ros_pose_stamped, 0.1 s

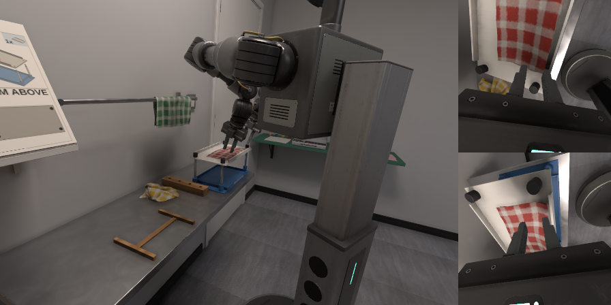R 556 -156 207, 20 27 -94, -83 -46 -31, 28. L 446 40 208, 33 3 -94, -83 -46 -31, 28. Base. Camera -382 667 487, 76 -58 -28, -59 -81 7
right_pose: {position: {x: 0.5562, y: -0.1560, z: 0.2067}, orientation: {x: -0.855, y: 0.489, z: -0.021, w: 0.171}}
right_gripper: {position: 0.0277}
left_pose: {position: {x: 0.4463, y: 0.0402, z: 0.2082}, orientation: {x: -0.843, y: 0.510, z: -0.138, w: 0.099}}
left_gripper: {position: 0.0276}
base: {forward: 0.0000, left: 0.0000, turn_left: 0.000}

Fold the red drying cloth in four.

right_pose: {position: {x: 0.5619, y: -0.1523, z: 0.2261}, orientation: {x: -0.855, y: 0.489, z: -0.020, w: 0.170}}
left_pose: {position: {x: 0.4522, y: 0.0445, z: 0.2273}, orientation: {x: -0.843, y: 0.510, z: -0.139, w: 0.100}}
